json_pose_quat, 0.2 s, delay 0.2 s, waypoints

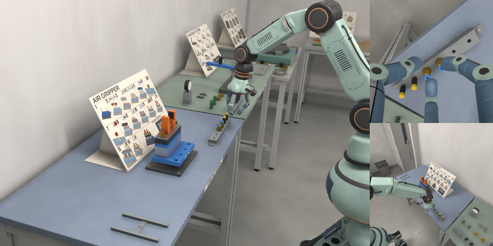R 486 -145 125, 10 6 -99, 92 38 12, 29, tips 0 -23 147, 19 11 146, -19 11 146. Base. Camera 164 1418 768, 30 -86 -41, -94 -34 3
{"arm": {"position": [0.486, -0.145, 0.125], "rotation": [0.024, 0.554, 0.830, 0.055], "gripper": 0.029, "thumb": [0.000, -0.023, 0.147], "index": [0.019, 0.011, 0.146], "middle": [-0.019, 0.011, 0.146]}, "base": [0.000, 0.000, 0.000]}

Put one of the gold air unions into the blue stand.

{"arm": {"position": [0.539, -0.152, 0.079], "rotation": [0.042, 0.515, 0.853, 0.071], "index": [0.020, 0.012, 0.146], "middle": [-0.020, 0.012, 0.146]}}
